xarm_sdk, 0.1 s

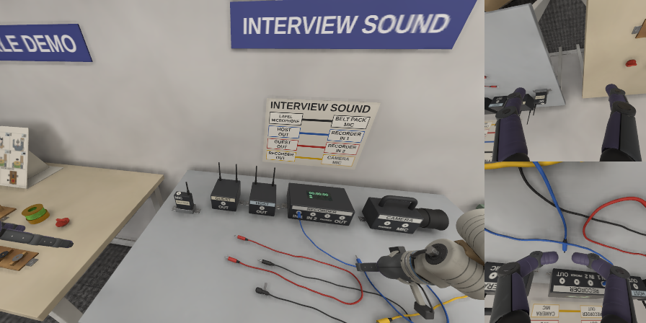R 355 -384 44, 47 -3 -88, 7 100 0, 19, tips 0 -18 129, 0 17 130. L 410 421 199, 47 -17 -87, 35 94 0, 126, tips 0 75 146, 0 -74 147. Base. Head -5 32. Camera 108 -7 561, 84 -7 -53, -9 -100 0
right.set_servo_cartesian([355.1, -384.3, 43.9, 179.9, 28.3, 175.8])
right.set_gripper_position(125)
right.move_thumb(0.0, -18.2, 129.5)
right.move_index(0.0, 17.0, 130.4)
left.set_servo_cartesian([409.9, 420.9, 198.8, -180.0, 29.8, 159.7])
left.set_gripper_position(850)
left.move_thumb(0.0, 74.6, 146.0)
left.move_index(0.0, -74.1, 146.5)
base.move(0.0, 0.0, 0.0)
head.move(-5.0, 32.0)

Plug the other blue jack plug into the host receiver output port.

right.set_servo_cartesian([357.0, -384.4, 42.3, 179.9, 28.3, 175.8])
right.set_gripper_position(124)
right.move_thumb(0.0, -18.1, 129.5)
right.move_index(0.0, 16.8, 130.3)
left.set_servo_cartesian([409.7, 420.6, 198.9, -179.9, 29.8, 159.8])
base.move(0.2, 0.0, 0.0)
